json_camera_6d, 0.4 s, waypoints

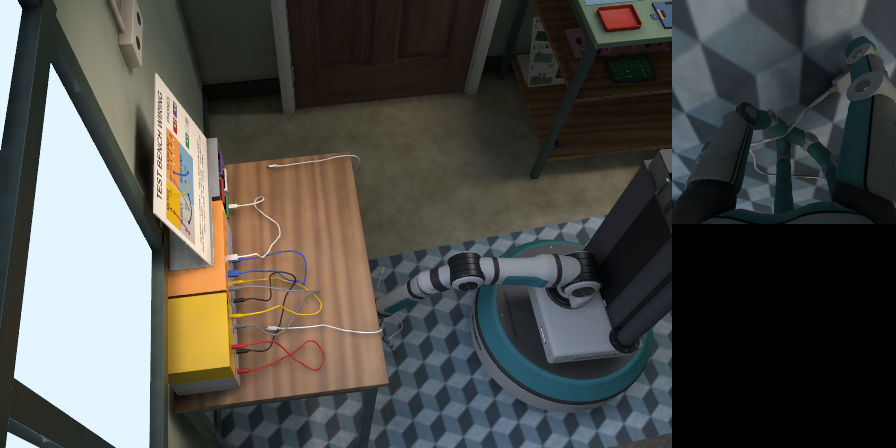R 122 427 2437, 0 50 87, 13 -86 50, 0, tips 0 -7 133, 97 -31 141, 5 7 134, -6 7 134, -97 -31 140. Base. Camera 2360, 0 -50 -87
{"arm": {"position": [0.122, 0.427, 2.437], "rotation": [-0.992, -0.112, 0.066, 0.130, -0.858, 0.497], "gripper": 0.000, "thumb": [0.000, -0.007, 0.133], "index": [0.097, -0.031, 0.141], "middle": [0.005, 0.007, 0.134], "ring": [-0.006, 0.007, 0.134], "little": [-0.097, -0.031, 0.140]}, "base": [0.000, 0.000, 0.000]}

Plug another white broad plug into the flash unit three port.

{"arm": {"position": [0.135, 0.403, 2.399], "rotation": [-0.990, -0.116, 0.074, 0.138, -0.858, 0.494], "gripper": 0.000, "thumb": [0.000, 0.008, 0.120], "index": [0.090, -0.029, 0.145], "middle": [-0.004, -0.006, 0.122], "ring": [0.004, -0.005, 0.122], "little": [-0.089, -0.029, 0.145]}, "base": [0.000, 0.000, 0.000]}
